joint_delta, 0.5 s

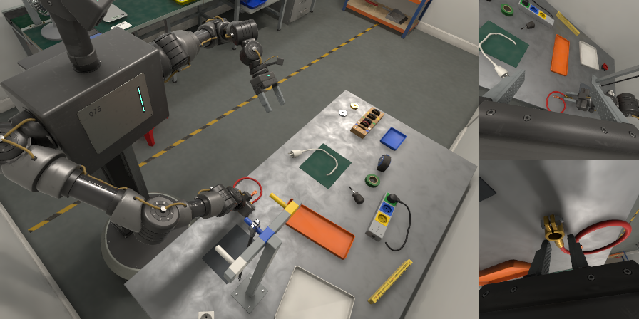R joints 68 -14 -114 60 -28 -9 85, 488 221 17, 14 56 -82, -97 25 0, 29. L joints -43 65 68 142 -65 -8 -51, 394 460 339, 78 -22 -59, 1 -93 36, 110. Torso joints 820. Base. Camera 724 -302 1087, -30 51 -80, 80 60 8

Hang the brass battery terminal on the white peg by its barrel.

R508504507515492494506472 B500500500
